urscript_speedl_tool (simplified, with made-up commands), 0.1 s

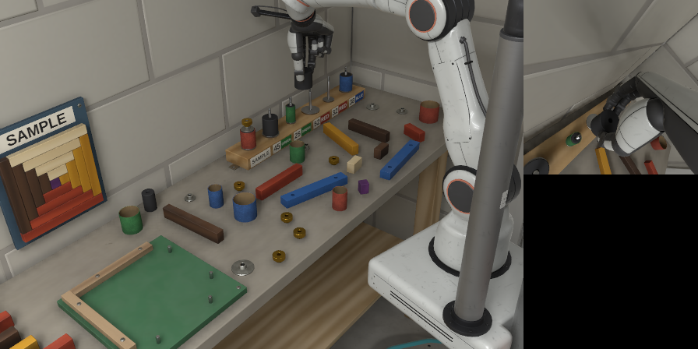R 83 653 1553, 0 100 -1, 29 1 96, 42, tips 22 33 176, 34 97 178, 9 96 177, -15 60 80, -31 59 72. Base. Camera 832, -3 54 84, 100 5 0

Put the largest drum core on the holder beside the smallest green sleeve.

speedl(in_tool([-0.070, 0.133, 0.007, 0.00, 0.00, 0.00]), a=5)
rq_move(203)
set_thumb([0.000, 0.000, 0.000])
set_index([0.000, 0.000, 0.000])
set_middle([0.000, 0.000, 0.000])
set_ring([0.000, 0.000, 0.000])
set_little([0.000, 0.000, 0.000])
set_base([0.000, 0.000, 0.00])
